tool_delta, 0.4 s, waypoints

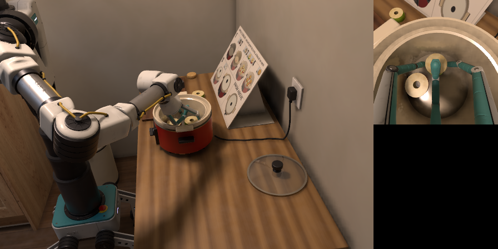R -58 754 1041, 33 87 37, 35 25 -90, 67, tips 0 -37 200, 33 21 200, 38 -22 122. Camera 807, -5 58 81, 100 9 0

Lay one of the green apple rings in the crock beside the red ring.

R500500500500500500513t500490501i509505501m500501500
